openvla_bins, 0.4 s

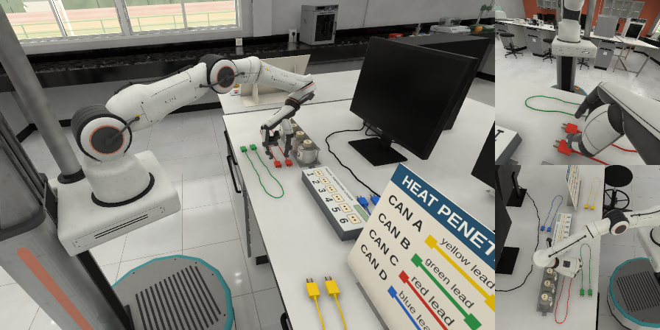R 124 -46 1024, 11 99 13, -99 12 -9, 24, tips 21 35 177, 22 98 178, 9 62 106, -14 57 94, -30 56 85. Camera 590, -4 -83 -56

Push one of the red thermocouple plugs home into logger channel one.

123 138 131 129 126 128 28 128 135 127 128 122 127 128 128 127 128 128 127 129 128 127
